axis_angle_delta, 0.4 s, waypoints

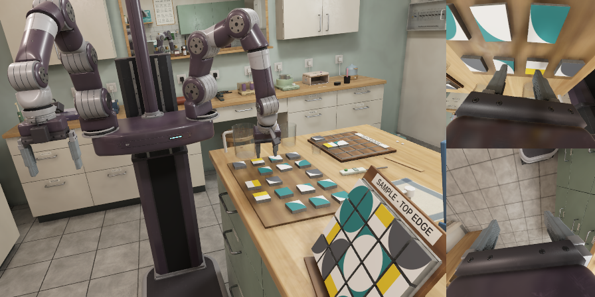R 424 -244 232, 0 0 -100, 0 100 0, 94. L 154 403 54, -37 8 -93, -19 -98 -1, 54. Base. Camera 1226 29 515, -92 18 -35, 22 97 -9

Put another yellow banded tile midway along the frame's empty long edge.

right position: 0.0 0.0 0.0
left position: -1.9 -3.5 -0.9; rotation: -0.04 0.24 0.97 8.2
base: 0.0 0.0 0.0
